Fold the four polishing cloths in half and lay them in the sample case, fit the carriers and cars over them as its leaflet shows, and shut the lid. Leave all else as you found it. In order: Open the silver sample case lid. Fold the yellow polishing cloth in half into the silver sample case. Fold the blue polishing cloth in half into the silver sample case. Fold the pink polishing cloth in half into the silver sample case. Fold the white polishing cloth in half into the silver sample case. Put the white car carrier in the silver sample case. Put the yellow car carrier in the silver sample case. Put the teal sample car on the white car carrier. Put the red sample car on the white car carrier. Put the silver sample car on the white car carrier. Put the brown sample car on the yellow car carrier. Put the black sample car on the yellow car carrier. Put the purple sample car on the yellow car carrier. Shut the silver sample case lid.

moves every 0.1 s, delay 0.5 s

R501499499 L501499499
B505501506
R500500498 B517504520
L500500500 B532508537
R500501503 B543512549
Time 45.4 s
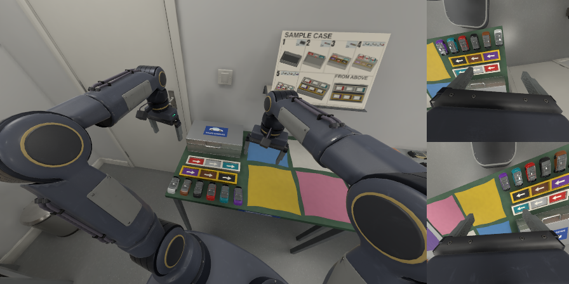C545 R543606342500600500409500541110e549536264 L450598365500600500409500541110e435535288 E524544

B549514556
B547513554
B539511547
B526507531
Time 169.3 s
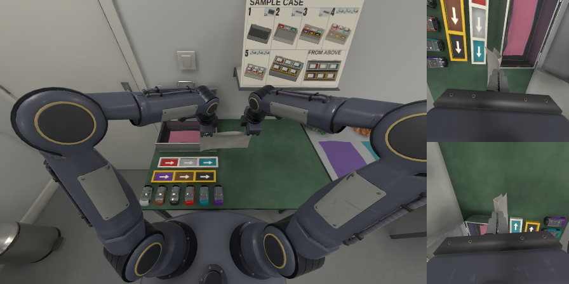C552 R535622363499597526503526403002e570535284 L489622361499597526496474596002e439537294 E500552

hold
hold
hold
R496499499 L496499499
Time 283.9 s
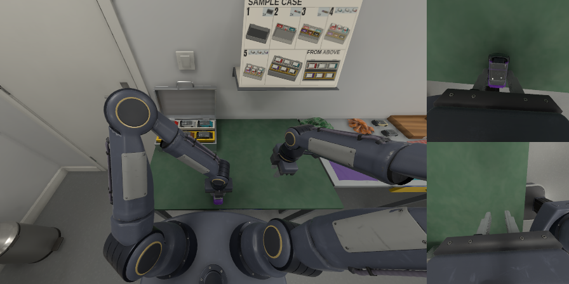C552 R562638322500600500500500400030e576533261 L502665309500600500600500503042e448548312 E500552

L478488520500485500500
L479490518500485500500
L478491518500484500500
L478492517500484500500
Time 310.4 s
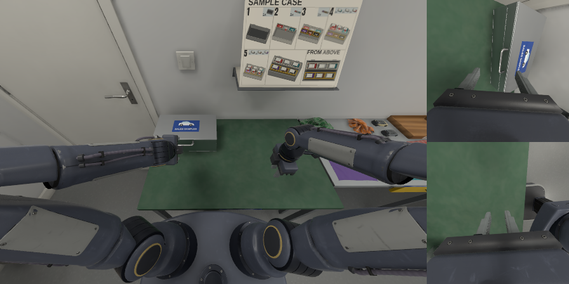C552 R562638322500600500500500400030e577533261 L456630348500579562500438579080e421532265 E500552

hold
hold
hold
hold
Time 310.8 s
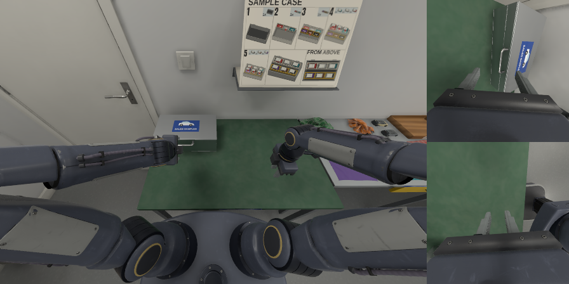C552 R562638322500600500500500400030e577533261 L456630348500579562500438579080e421532265 E500552

hold
hold
hold
hold
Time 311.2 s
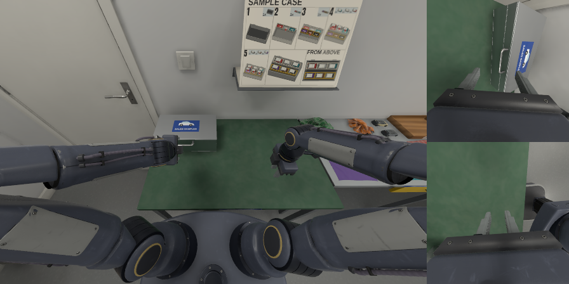C552 R562638322500600500500500400030e577533261 L456630348500579562500438579080e421532265 E500552

done
